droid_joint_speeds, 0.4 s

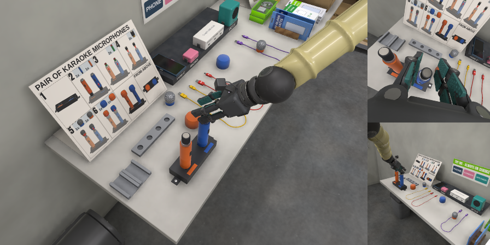R joints 128 24 48 116 58 37 88, 775 37 202, 64 30 -71, 42 -91 -1, 38. Torso joints 638. Base. Camera 427 439 815, 45 -42 -79, -67 -74 1

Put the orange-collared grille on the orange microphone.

[0.15, -0.03, -0.11, -0.07, 0.42, -0.29, -0.50, 0.66, 0.001, 0.000, 0.000, 0.000]
